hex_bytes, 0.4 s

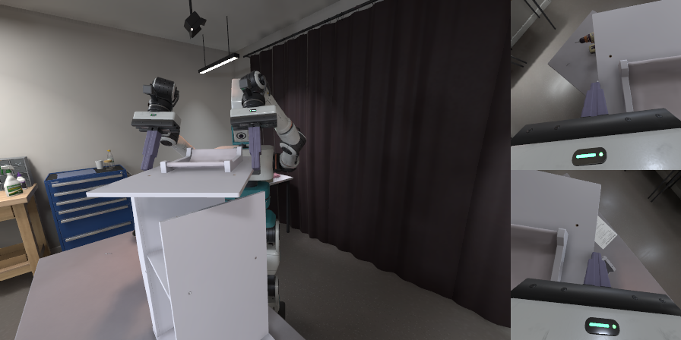R -312 112 593, -11 87 -48, -99 -5 13, 0. L -2 112 559, 1 87 -49, -100 5 7, 0. Base. Camera 703, -1 22 98, 100 3 0

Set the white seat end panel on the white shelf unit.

800800800800800800FFF800800800800800800FFF7E9800800
